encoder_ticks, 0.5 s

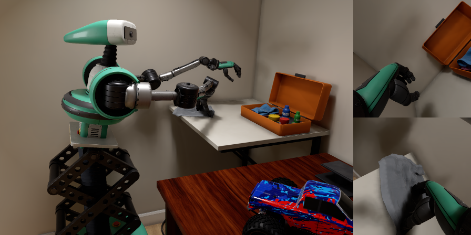R joints 94 0 -85 50 104 -55 -59, 609 153 14, 25 5 -97, -13 99 2, 96, tips 13 -7 124, 21 105 124, 4 104 125, -12 105 122, -28 102 104. L joints 85 20 -33 47 43 -39 -12, 846 228 187, 59 -1 -81, -77 28 -57, 30, tips 15 -24 124, 21 -69 125, 4 -70 125, -13 -69 122, -27 -72 109. Torso joints 189. Base. Camera -102 -1298 498, 33 89 -31, 94 -35 1
3122,2048,1086,2623,3227,1420,1377,96,13,-7,124,21,105,124,4,104,125,-12,105,122,-28,102,104,3016,2270,1671,2580,2533,1599,1913,30,15,-24,124,21,-69,125,4,-70,125,-13,-69,122,-27,-72,109,189,0,0,2048

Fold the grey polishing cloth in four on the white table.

3126,2124,1063,2714,3177,1467,1498,96,18,-11,123,21,102,125,4,104,125,-12,105,122,-28,103,104,3018,2269,1671,2576,2534,1600,1911,30,15,-24,125,21,-69,126,4,-70,125,-13,-70,122,-27,-72,109,188,0,0,2048
